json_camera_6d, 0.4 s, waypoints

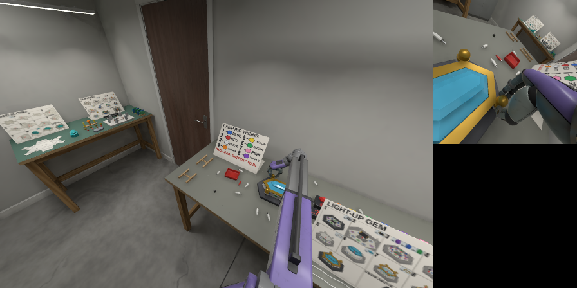R 400 222 1017, 0 82 58, -96 -15 22, 22, tips 15 27 122, 24 63 123, 6 65 123, -9 31 78, -18 32 70. Base. Camera 1703, 0 -82 -57
{"arm": {"position": [0.400, 0.222, 1.017], "rotation": [-0.268, 0.558, -0.786, -0.963, -0.153, 0.220], "gripper": 0.022, "thumb": [0.015, 0.027, 0.122], "index": [0.024, 0.063, 0.123], "middle": [0.006, 0.065, 0.123], "ring": [-0.009, 0.031, 0.078], "little": [-0.018, 0.032, 0.070]}, "base": [0.000, 0.000, 0.000]}

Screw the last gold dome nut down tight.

{"arm": {"position": [0.400, 0.222, 1.017], "rotation": [-0.629, 0.450, -0.634, -0.778, -0.359, 0.516], "gripper": 0.005, "thumb": [0.016, 0.036, 0.120], "index": [0.024, 0.061, 0.123], "middle": [0.006, 0.061, 0.122], "ring": [-0.009, 0.030, 0.075], "little": [-0.017, 0.032, 0.068]}, "base": [0.000, 0.000, 0.000]}
